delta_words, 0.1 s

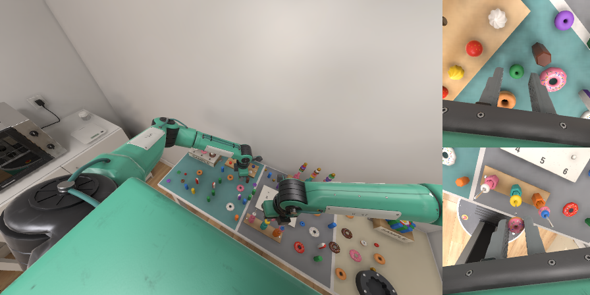R 198 603 176, 0 100 1, 100 0 5, 22. L 113 757 449, 0 100 0, 5 0 -100, 36. Base. Camera 791, 0 75 67, 100 0 0

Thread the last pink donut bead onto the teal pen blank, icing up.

R down 1 away 2 tipaway 0 close 9 L right 0 B500500500
